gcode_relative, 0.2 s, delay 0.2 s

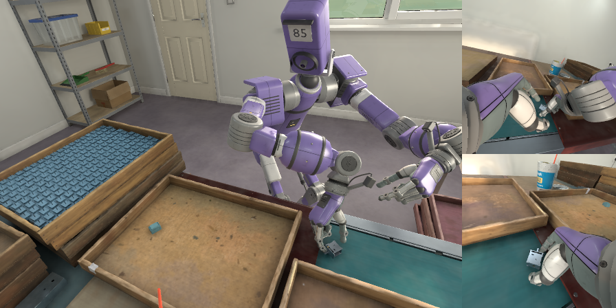R 639 -214 779, 42 12 -90, 7 -99 -10, 29, tips 15 17 124, 14 79 125, 6 44 74, -10 40 66. L 625 -74 910, -44 -65 -62, -76 64 -13, 29, tips 15 -16 124, 15 -77 126, 6 -44 74, -10 -40 66. Camera 996 -581 1407, -80 22 -56, 32 94 -8

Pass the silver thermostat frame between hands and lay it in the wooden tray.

T1 G91 G1 X0.2 Y-0.2 Z1.9 A0.0 B0.0 C0.0 S28.3
T2 G91 G1 X0.0 Y0.0 Z0.0 A0.0 B0.0 C0.0 S29.2
